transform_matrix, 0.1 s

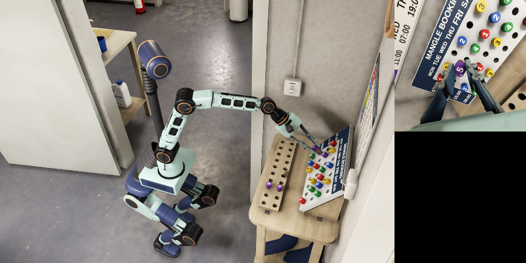R 716 122 993, 75 -1 -66, -47 -71 -53, 24. Base. Camera 748 -1003 2115, -34 65 -68, 92 38 -10
matrix: 0.461 -0.466 0.755 0.716 -0.705 -0.709 -0.008 0.122 0.539 -0.529 -0.656 0.993; gripper: 0.024
base: 0.000 0.000 0.000

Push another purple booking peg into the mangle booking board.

matrix: 0.401 -0.408 0.820 0.744 -0.703 -0.711 -0.010 0.122 0.587 -0.573 -0.573 0.986; gripper: 0.000
